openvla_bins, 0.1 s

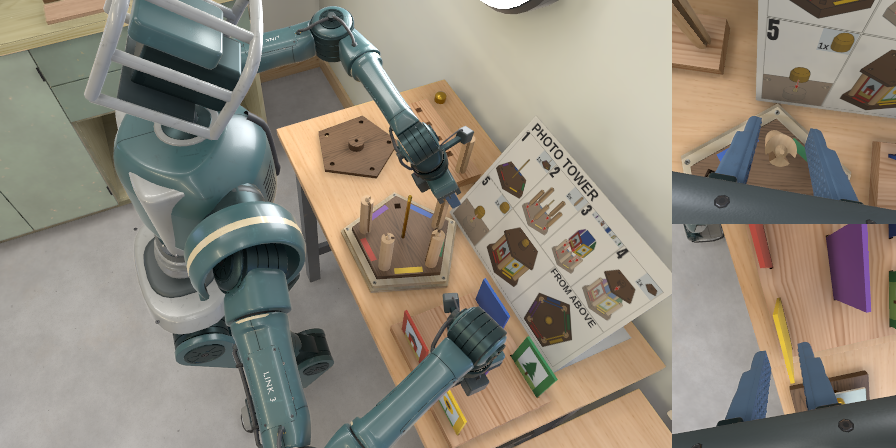R 196 260 886, 4 53 84, 92 -35 17, 26. L 240 -65 1127, 44 38 81, 30 79 -53, 41. Base. Camera 1052, -1 -56 -83

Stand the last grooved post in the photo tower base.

128 128 128 128 128 128 61 136 120 125 128 131 138 96 128 128 128
